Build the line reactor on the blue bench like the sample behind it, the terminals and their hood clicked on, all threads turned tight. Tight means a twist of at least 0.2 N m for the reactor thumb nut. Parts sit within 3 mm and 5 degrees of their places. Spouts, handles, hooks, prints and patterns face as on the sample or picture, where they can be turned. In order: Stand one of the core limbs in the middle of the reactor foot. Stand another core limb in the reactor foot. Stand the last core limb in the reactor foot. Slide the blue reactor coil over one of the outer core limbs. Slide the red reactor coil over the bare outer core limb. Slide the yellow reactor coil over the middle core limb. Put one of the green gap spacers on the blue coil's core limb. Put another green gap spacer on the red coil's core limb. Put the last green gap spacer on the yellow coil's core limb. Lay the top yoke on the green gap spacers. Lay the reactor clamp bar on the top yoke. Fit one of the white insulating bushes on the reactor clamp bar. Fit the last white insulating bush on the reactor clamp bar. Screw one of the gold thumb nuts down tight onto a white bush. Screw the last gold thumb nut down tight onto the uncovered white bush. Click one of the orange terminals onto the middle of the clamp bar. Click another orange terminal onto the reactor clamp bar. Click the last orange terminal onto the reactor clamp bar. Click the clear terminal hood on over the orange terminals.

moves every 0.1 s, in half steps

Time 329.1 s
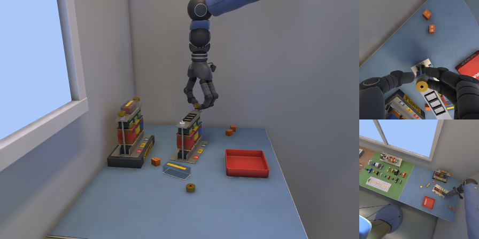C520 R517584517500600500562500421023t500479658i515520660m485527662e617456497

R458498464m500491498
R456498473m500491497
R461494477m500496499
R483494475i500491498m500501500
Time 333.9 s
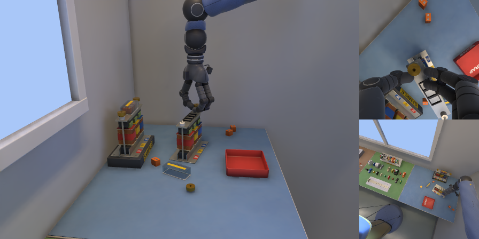C520 R513585508500600501562500421019t500478659i515518659m485520660e614456497

R510498520i500502501
R507498519
Rt500502498i500501500
hold
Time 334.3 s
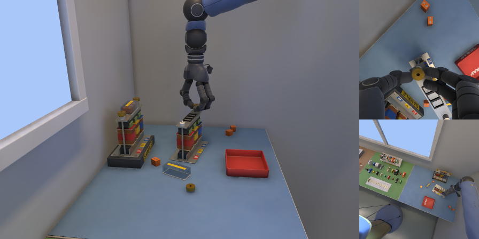C520 R514585511500600500562500421021t500477659i515520660m485520660e614456497

hold
hold
R515496505t500503498
R529498513t500504498
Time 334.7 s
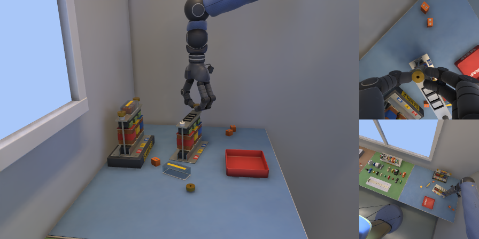C520 R516585513500600500562500421023t500475659i515520660m485520660e615456497

R537498508
R537496499t500506498
R526496505
R512496516t500506498
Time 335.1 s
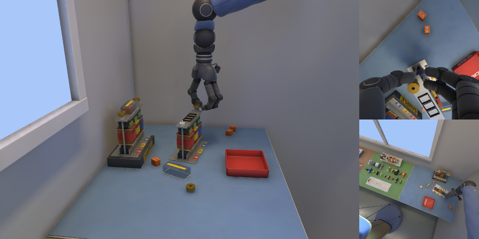C520 R522585515500600500561500421018t500480658i515520660m485520660e621456498

R493496527t500502499
R479498527t500498501e461498488
R476498503
R475496478t500497501
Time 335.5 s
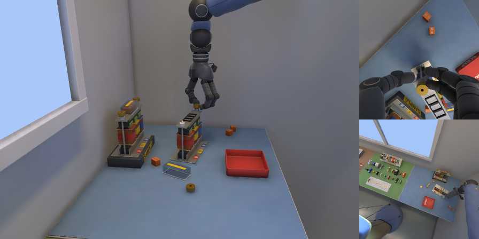C520 R519585519501600500562500421022t500479658i515520660m485526661e617456497

R465496465m500494499
R456496465m500492498
R456496473m500492498
R460496475
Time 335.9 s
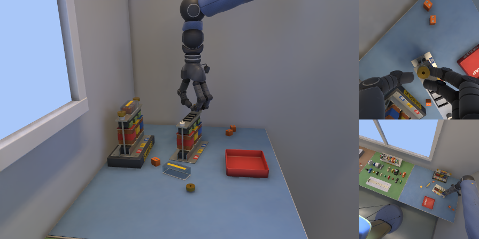C520 R510585512500600500562500421024t500478658i515529662m485519660e610456496

R484498477i500491498m500501500
R512498477i500489497
R531496482i500492497
R535494489i500497499
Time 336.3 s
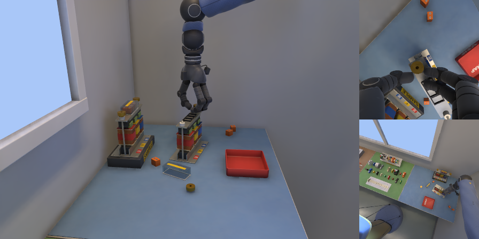C520 R512585508500600501562500421019t500478658i515518659m485520660e612456496

R526494505i500501500
R512496521i500503501
R518500526
R529498522t500503499
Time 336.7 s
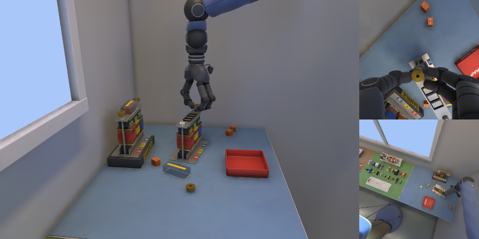C520 R515585513500600500562500421023t500475659i515520660m485521660e615456497

R538496510t500504499e522498506
R538496498
R526496505t500506498
R511498519
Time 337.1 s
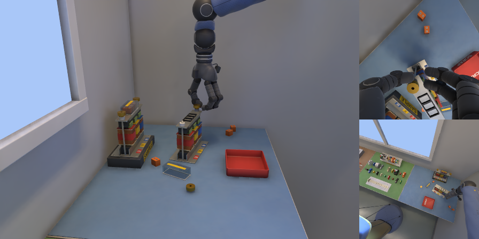C520 R522585515500600500561500421019t500479658i515521660m485521660e621456498

R491498528t500502499
R479498527t500499500
R476498503
R475496478t500498500
